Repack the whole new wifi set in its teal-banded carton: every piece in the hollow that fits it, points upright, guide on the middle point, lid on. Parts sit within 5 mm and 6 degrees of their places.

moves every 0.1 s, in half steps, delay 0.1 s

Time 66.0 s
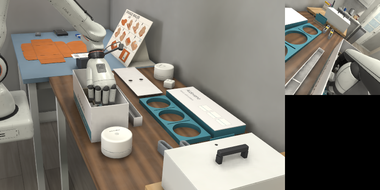C524 R469647554498599510533510406031t521531676i521603678m509563603r486556592l470555584e388513534

R500416498m500499502r500501502l500500501
R500406500
R500406500
R504404506500496500500
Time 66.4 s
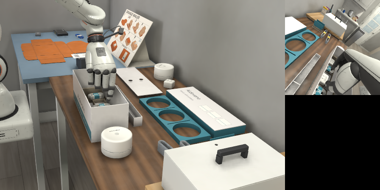C524 R469628554499599510533510406030t521531676i521603678m509562605r486557594l470555585e378511528

R512416514500490500500t500496500i500503500
R534452540498470500500
R555488567496452500500
R565512581496442500500
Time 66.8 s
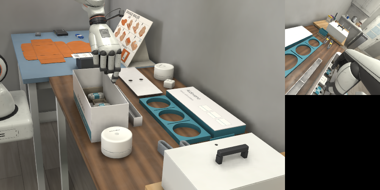C524 R476617562497600508551509415035t521527676i522606678m509562605r486557594l470555585e378511528

R565518583498440498500
R565518583500438496500
R565516583502440496500
R563516581502440496500
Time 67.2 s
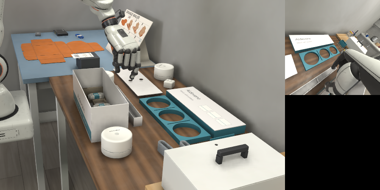C524 R490621579493600504583508445035t521527676i522606678m509562605r486557594l470555585e387513535

R563516581502440496500
R563516581502440494500
R565516583504440494500
R563516581504442494500
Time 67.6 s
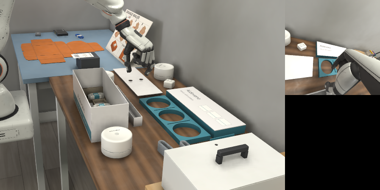C524 R504625597493600500599507487035t521527676i522606678m509562605r486557594l470555585e397517542

R563516579504442494500
R559514571504446494500
R555512567504450494500
R549510559504454496500
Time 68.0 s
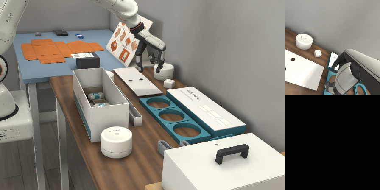C524 R517628613495600498596505528035t521527676i522606678m509562605r486557594l470555585e409524548

R545510555506458496500
R543512553506460496500
R543512553504460496500
R547512557504458496500
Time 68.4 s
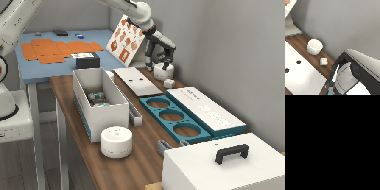C524 R527631625497600497582504557035t521527676i522606678m509562605r486557594l470555585e420533553

R547512557506458496500
R543514555506460498500
R541512550504462498500
R539510546504464498500
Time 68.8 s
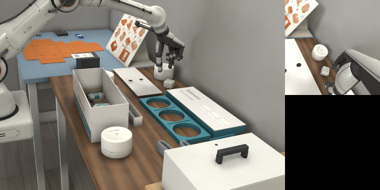C524 R536633638499600498561503579035t521527676i522606678m509562605r486557594l470555585e433549559

R532508538506472498500
R524508526506480500500
R514504514504488500500
R506502506502494498500
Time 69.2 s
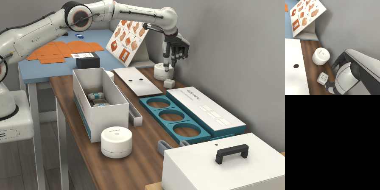C524 R542635644499600499547501588036t521527676i522606678m509562605r486557594l470555585e441565562

hold
R500498500
hold
hold
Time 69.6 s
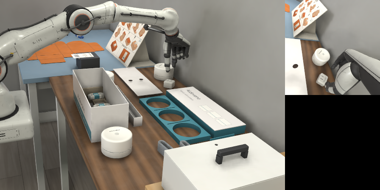C524 R542635645500600500546500589036t521527676i522606678m509562605r486557594l470555585e441565563

hold
hold
hold
R498496498
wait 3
R496518496
R496540498
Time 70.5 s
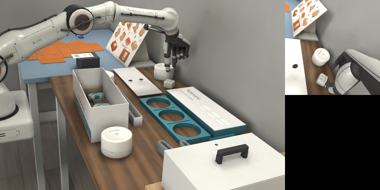C524 R542636645500600500546500589036t521527676i522606678m509562605r486557594l470555585e441565563

R496556498
R498558498
R498550498
R498540498
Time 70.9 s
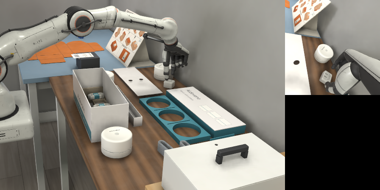C524 R542649645499600500546501589036t521527676i522606678m509562605r486557594l470555585e442568563

R498528498
R498522498
hold
R498502498
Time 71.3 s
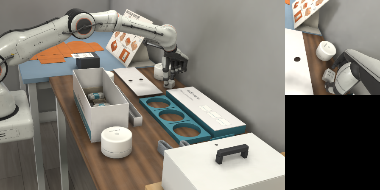C524 R542654645500600500546500589036t521527676i522606678m509562605r486557594l470555585e442569564

hold
Rt500503500i500497500
Rt500509500i500491500
Rt500502500i500498500
Rt500506499i500494499m500500498r500501498l501500498
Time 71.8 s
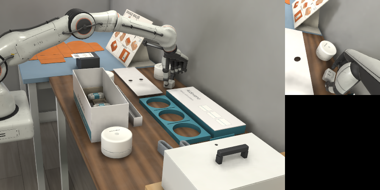C524 R542654645500600500546500589028t521532676i522601678m509562605r486557594l470555585e442569564

Rt500502500i500496500m500500501r500501500l501500500
Rm500500501r500500501
Rt500500501i500499500
Rt501506499i501494498m500500497r500500498l500500498
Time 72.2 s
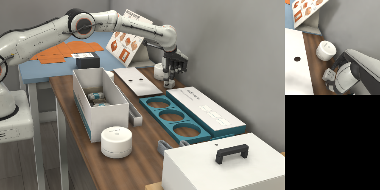C524 R542654645500600500546500589026t521533677i522599678m509561605r486557594l470555585e442569563

Rt501512498i501488497m500499495r500500496l500500496
Rt501513497i501487497m500500495r500500496l501500496
Rt501514497i501486497m500500495r500500496l501501496
Rt501514497m500500495r500500496l501501496
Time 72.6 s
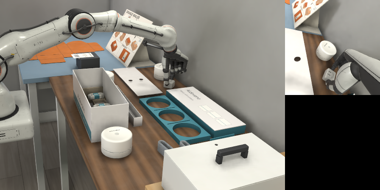C524 R542654645500600500546500589023t522535676i522597678m509561599r486557589l470556580e442569564

Rm500500496r499500496
Rm500500496r499501496l500501497
Rm500500496r500501496l500501497
R498494498m500500496r500501496l500501497
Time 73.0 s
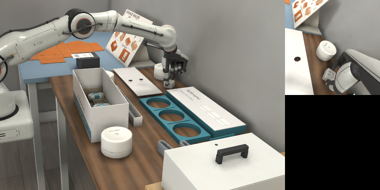C524 R542654645500600500546500589023t522535676i522597678m509561594r486557584l470557576e442569564

R498480498m500501497r500501497l500501497
R498460498
R494436494500504500500m500502498r499502498l500501498
R486420486500512500500
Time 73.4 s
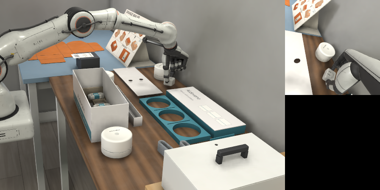C524 R541647644500600500548500588023t522535676i522597678m509563590r486559581l469559573e441565563

R470420476500524502500
R458434466498532502500r500502499
R450442461498538504500
R444440457498542504500
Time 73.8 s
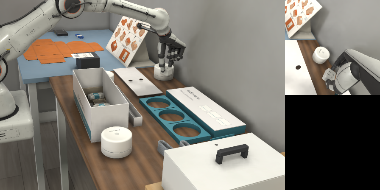C524 R533632638498600500566501575024t522535676i522597678m509564589r486561579l469559572e429544558

R443442455498544504500
R443448453498546504500
R443454453498546504500
R444460457498544504500
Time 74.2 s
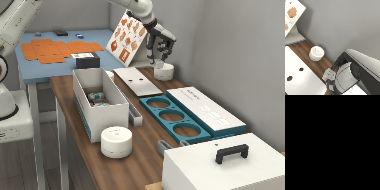C524 R521621629496600502588502548024t522535676i522597678m509564589r486561579l469559572e414528552

R441464453498546506500
R437470451498548506500
R431476445498554506500
R425484441500560504500
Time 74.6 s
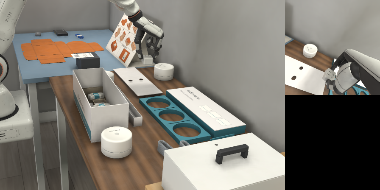C524 R507614619494600506599505513024t522535676i522597678m509564589r486561579l469559572e400519546

R421490435500564504500
R419494433500566506500
R415498431500570506500
R413500431500570506500
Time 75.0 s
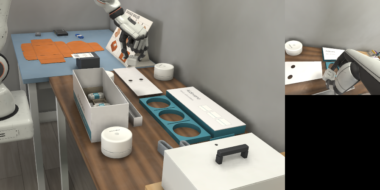C524 R490613605497599512593507464024t521535676i522597678m509564589r486561579l469559572e387514539

R413500431500570506500
R413500431502568504500
R413502433502568504500
R417500437502566504500
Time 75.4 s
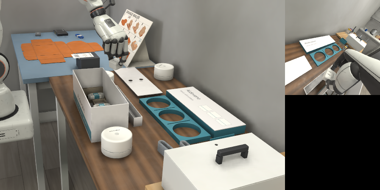C524 R471613591503599516562511422024t521535676i522597678m509564589r486561579l469559572e378511532

R431500447500554504500
R448500461500540504500
R468502476498526504500
R484500488498514504500t500514497
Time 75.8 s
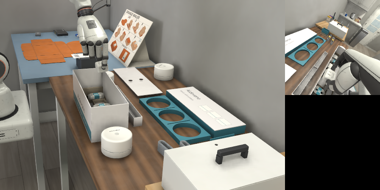C524 R460613582508598516535512407024t521535676i522597678m509564589r486561579l469559572e375511528

R492500494
R496500496
hold
R500500498500502502500
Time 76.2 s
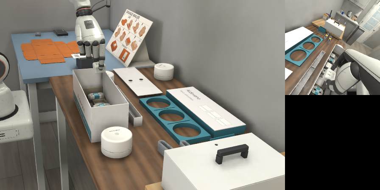C524 R459613581507599515533512406024t521535676i522597678m509564589r486561579l469559572e375511528

R500498498
hold
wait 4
R500500500
hold
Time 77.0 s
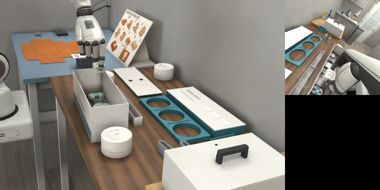C524 R459613581507599515532512406024t521535676i522597678m509564589r486561579l469559572e375511529

R500500498
hold
hold
R502518496502502500500
R502540496504504502500
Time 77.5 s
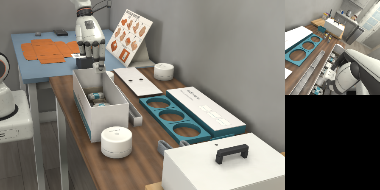C524 R459614581507599515532512406024t521535676i522597678m509564589r486561579l469559572e376511529

R502562496504502502500
R500572496
R498580496
R498580498
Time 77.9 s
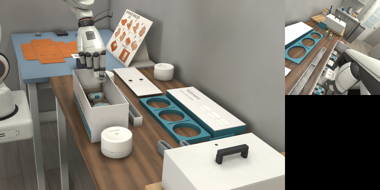C524 R459628581506598517530514406024t521535676i522597678m509564589r486561579l469559572e380512534

R498574498
R500566498
R500550498
R498530498
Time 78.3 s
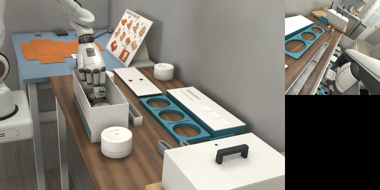C524 R459644581506598517530514406024t521535676i522597678m509564589r486561579l469559572e386514540

R498518496
R498512494
R498506494500500502500
R498504494
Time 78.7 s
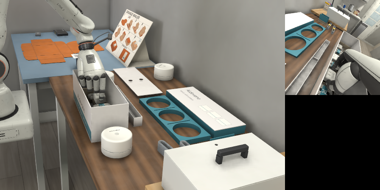C524 R459649581506598517530514406024t521535676i522597678m509564589r486561579l469559572e387514542

R500504498496500504500
R502506502492500506500
R504508504490498508500
R504508504490498508500t501511498i501490498
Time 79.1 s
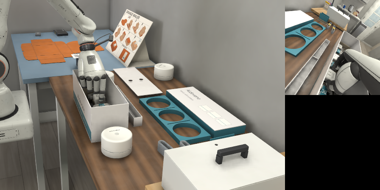C524 R459650581502599513530512405024t521535676i522597678m509564589r486561579l469559572e390516545

Rt500504499i500497499
Rt500499500i500501500
Rt500499500i500501500
Rt500499500i500502500
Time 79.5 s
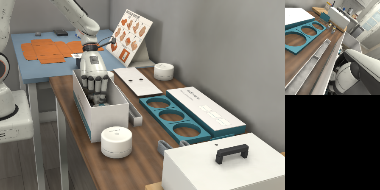C524 R459651581499600510530509405026t521533676i521598678m509564589r486561579l469559572e392517547

Rt500498500i500502500
Ri500502500
hold
Ri500501500m500499507r500498506l501498505
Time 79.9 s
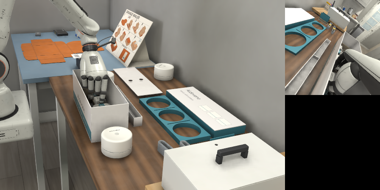C524 R459651581499600510530509405029t521531676i521600678m509564589r486561579l469559572e392517547

Ri500501500m500497510r500498505l500498504
Rt501499500i500501500m500498511r500497510l501498508
Ri500501500m500500508l501499504
Rm500500503r500500505
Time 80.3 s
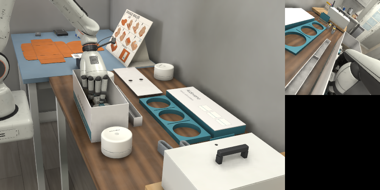C524 R459651581499600510530509405029t521531676i521602678m509561601r486558588l469556579e392517547

R500496500m500501503r500500503l500500502
R500480500m500501503r500500503
R500458498l500500502
R500432498l500500502
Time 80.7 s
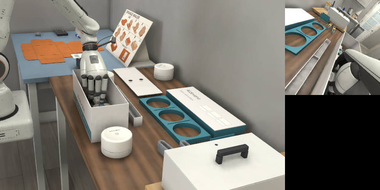C524 R459648581500600510530509405030t521531676i521603678m509562605r486557593l469556582e390516545

R500412498r500500501l501500502
R498404498
R500400498l501499501
R502404498498494500500
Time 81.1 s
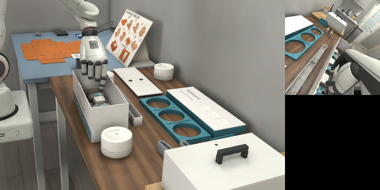C524 R459629581500599510530510405031t521530676i521603678m509562605r486557594l470556584e383513537

R506418498498482500500t500502500i500498500
R512452498498458500500t500508500i500493500
R520482498498438498500t500511500i500489500
R524498496500428496500t500511500i500489500
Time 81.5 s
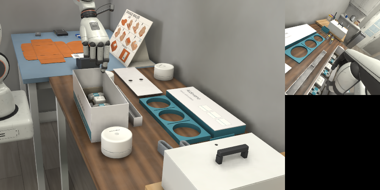C524 R461615581498600509551509414024t522535676i522598678m509562605r486557594l470555584e376511529

R524500496500426496500t500499500i500499500
R522498496502426494500t500504499i500495499m500500498r500500498l500501499
R522498498502426494500t500502500i500496500m499500500r499500500l500500501
R520498496502428494500i500497500l500500501
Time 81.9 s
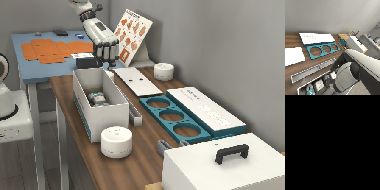C524 R467615581495600507588508454013t522542676i522590677m509562604r486557593l470556584e368510520

R520500498504430496500t500502501i500498501m500500501r500500501
R518498496504438496500t500502500i500498500
R518498496504446496500t500508498i501491498m500500497r500500497l501501497
R514498496504454496500t500502499i500498499m500500501r500500499l501500500
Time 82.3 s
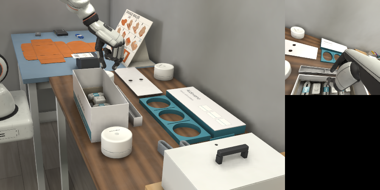C524 R471615581493600505600507502008t522545677i522587678m509562605r486557594l470555585e363511517

R514498496504460496500t499499501i499502501m500500501r500500501l500500501
R512498498504466498500i499504501
R512500498502468498500t500499501
R512500496502468498500
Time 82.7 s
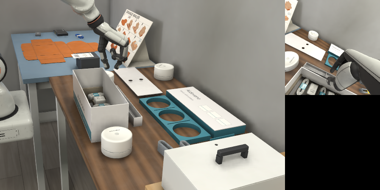C524 R473615581493600505595506531008t521545677i522587678m509562605r486557594l469556585e363511519

R510500496502470498500
R510500498504468500500
R512500498504466500500
R514498498502464500500
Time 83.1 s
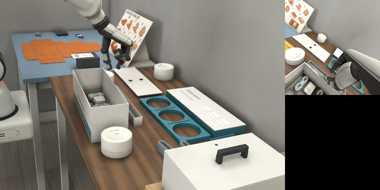C524 R476615580492600504584504554007t521546677i522586678m509562605r486557594l469556585e367510521

R512500498502460500500
R514500498504454500500
R518502496504448500500
R520508496504440502500
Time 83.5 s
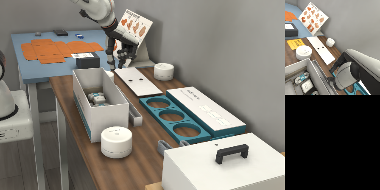C524 R479615580491600503563503578007t521546677i522587678m509562605r486557594l469556585e378511524

R522514498504434502500
R522526498502430504500
R522538496502428504500
R522558496502428504500
